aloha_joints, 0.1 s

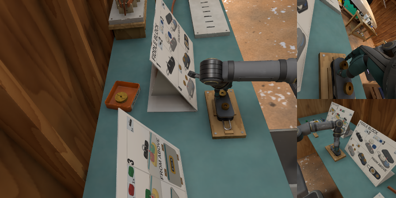R joints -47 67 -71 62 30 107 122, 496 50 62, 0 1 -100, -72 -70 -1, 24, tips 12 14 104, 12 64 105, 5 36 62. Torso joints 462. Base. Camera 677 622 724, 10 -65 -76, -99 -2 -12
[-0.817, 1.165, -1.242, 1.079, 0.531, 1.865, 2.135, 0.30, 0.012, 0.014, 0.104, 0.012, 0.064, 0.105, 0.005, 0.036, 0.062, 0.462, 0.000, 0.000, 0.000]

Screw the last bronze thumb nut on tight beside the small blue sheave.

[-1.116, 1.038, -1.292, 1.461, 0.350, 1.386, 1.622, 0.30, 0.013, 0.014, 0.104, 0.012, 0.065, 0.105, 0.005, 0.036, 0.062, 0.463, 0.000, 0.000, 0.000]
